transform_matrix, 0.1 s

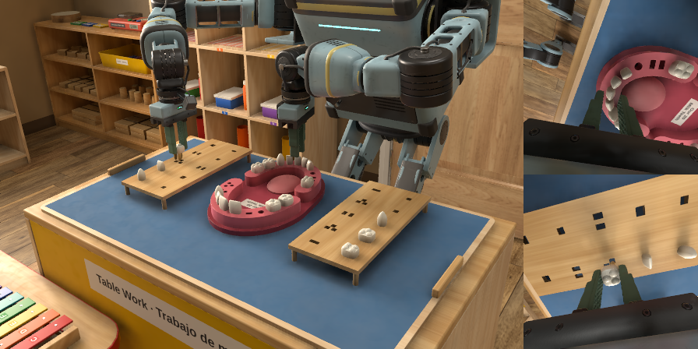R 518 -282 86, 1 0 -100, 100 0 1, 26. L 380 -14 88, 0 0 -100, 98 21 0, 23. Base. Camera 1343 658 586, -70 -57 -43, -62 79 -5
right matrix: -0.005 1.000 0.006 0.518 1.000 0.005 0.004 -0.282 0.004 0.006 -1.000 0.086; gripper: 0.026
left matrix: -0.209 0.978 0.004 0.380 0.978 0.209 0.003 -0.014 0.002 0.004 -1.000 0.088; gripper: 0.023
base: 0.000 0.000 0.000

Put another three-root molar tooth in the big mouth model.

right matrix: 0.039 0.999 -0.001 0.519 0.999 -0.039 -0.001 -0.275 -0.001 0.000 -1.000 0.110; gripper: 0.016
left matrix: -0.205 0.979 0.003 0.384 0.979 0.205 0.003 -0.005 0.003 0.004 -1.000 0.104; gripper: 0.032
